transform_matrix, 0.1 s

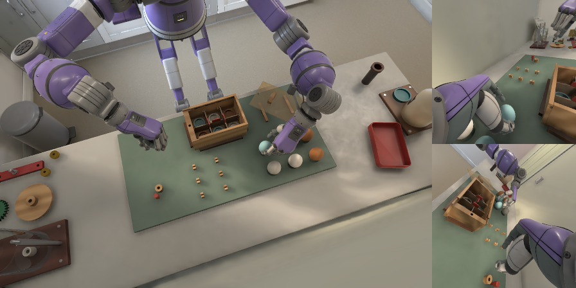R 566 -205 167, 29 -11 -95, 34 94 0, 17, tips 15 24 124, 15 69 126, 6 43 74, -10 40 66. L 628 136 70, -28 -34 -90, -77 64 0, 30, tips 15 -16 124, 15 -78 125, 6 -44 74, -10 -40 66. Base. Camera 888 -88 825, -38 8 -92, 30 95 -4
right matrix: -0.893 0.341 0.295 0.566 0.325 0.940 -0.105 -0.205 -0.313 0.002 -0.950 0.167; gripper: 0.017; thumb: 0.015 0.024 0.124; index: 0.015 0.069 0.126; middle: 0.006 0.043 0.074; ring: -0.010 0.040 0.066
left matrix: -0.579 -0.765 -0.282 0.628 -0.687 0.644 -0.337 0.136 0.439 -0.001 -0.898 0.070; gripper: 0.030; thumb: 0.015 -0.016 0.124; index: 0.015 -0.078 0.125; middle: 0.006 -0.044 0.074; ring: -0.010 -0.040 0.066
base: 0.000 0.000 0.000

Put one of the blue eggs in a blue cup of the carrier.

right thumb: 0.015 0.024 0.125
left matrix: -0.578 -0.766 -0.282 0.628 -0.688 0.643 -0.336 0.136 0.439 -0.001 -0.899 0.060; ring: -0.010 -0.041 0.066
